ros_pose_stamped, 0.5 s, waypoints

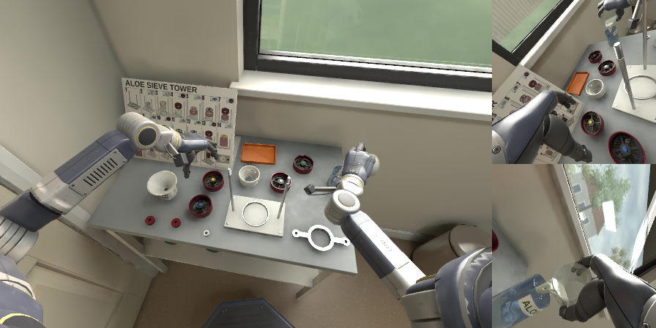R 509 -409 130, 39 -68 -63, 76 -16 63, 69, tips 15 6 125, 24 89 125, 7 90 125, -10 43 56, -22 42 51. L 536 94 153, 0 -1 -100, -64 77 0, 92, tips 15 7 124, 24 -100 125, 6 -100 125, -10 -41 66, -21 -39 59. Base. Head -5 52. Camera 109 -7 683, 62 -6 -79, -9 -100 0
right_pose: {position: {x: 0.5086, y: -0.4092, z: 0.1304}, orientation: {x: 0.760, y: 0.486, z: -0.022, w: 0.431}}
right_gripper: {position: 0.0687}
right_thumb: {thumb_x: 0.0151, thumb_y: 0.0055, thumb_z: 0.1245}
right_index: {index_x: 0.0240, index_y: 0.0885, index_z: 0.1251}
right_middle: {middle_x: 0.0066, middle_y: 0.0899, middle_z: 0.1254}
right_ring: {ring_x: -0.0101, ring_y: 0.0426, ring_z: 0.0556}
right_little: {little_x: -0.0220, little_y: 0.0422, little_z: 0.0506}
left_pose: {position: {x: 0.5357, y: 0.0942, z: 0.1530}, orientation: {x: 0.343, y: -0.939, z: 0.003, w: 0.002}}
left_gripper: {position: 0.0924}
left_thumb: {thumb_x: 0.0153, thumb_y: 0.0071, thumb_z: 0.1243}
left_index: {index_x: 0.0241, index_y: -0.1004, index_z: 0.1251}
left_middle: {middle_x: 0.0064, middle_y: -0.1003, middle_z: 0.1250}
left_ring: {ring_x: -0.0103, ring_y: -0.0405, ring_z: 0.0662}
left_little: {little_x: -0.0213, little_y: -0.0394, little_z: 0.0592}
base: {forward: 0.0000, left: 0.0000, turn_left: 0.000}
head: {pan: -0.089, tilt: 0.900}

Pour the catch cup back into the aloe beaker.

right_pose: {position: {x: 0.5095, y: -0.4017, z: 0.1347}, orientation: {x: 0.712, y: 0.485, z: -0.079, w: 0.501}}
right_gripper: {position: 0.0539}
right_thumb: {thumb_x: 0.0171, thumb_y: 0.0325, thumb_z: 0.1215}
right_index: {index_x: 0.0220, index_y: 0.0765, index_z: 0.1251}
right_middle: {middle_x: 0.0064, middle_y: 0.0766, middle_z: 0.1233}
right_ring: {ring_x: -0.0105, ring_y: 0.0420, ring_z: 0.0559}
right_little: {little_x: -0.0216, little_y: 0.0422, little_z: 0.0506}
left_gripper: {position: 0.0922}
left_thumb: {thumb_x: 0.0154, thumb_y: 0.0070, thumb_z: 0.1243}
left_index: {index_x: 0.0240, index_y: -0.1010, index_z: 0.1251}
left_middle: {middle_x: 0.0064, middle_y: -0.1005, middle_z: 0.1250}
left_ring: {ring_x: -0.0103, ring_y: -0.0406, ring_z: 0.0664}
left_little: {little_x: -0.0215, little_y: -0.0394, little_z: 0.0585}
base: {forward: -0.0001, left: 0.0001, turn_left: 0.000}
